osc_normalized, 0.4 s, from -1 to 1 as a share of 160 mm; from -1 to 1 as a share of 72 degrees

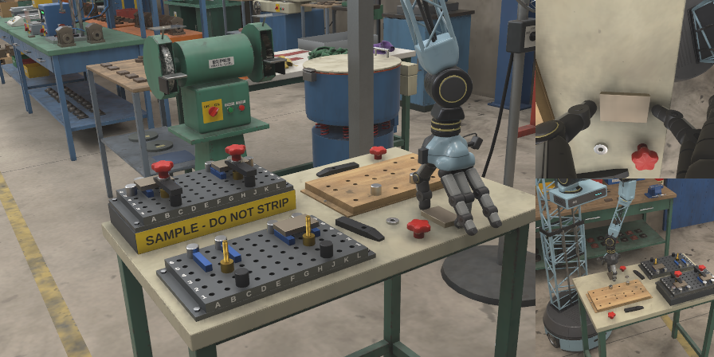R 463 2 17, 0 0 -100, -90 44 0, 89, tips 0 -58 176, 30 125 157, 0 54 177, -30 122 159. Camera -29 1169 570, 60 -72 -35, -78 -63 -6

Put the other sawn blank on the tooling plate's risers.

[0.002, 0.000, -0.002, 0.000, 0.000, 0.000, -0.10, 0.000, 0.022, 0.000, 0.000, 0.000, 0.000, 0.000, -0.033, 0.005, 0.000, -0.006, 0.006]
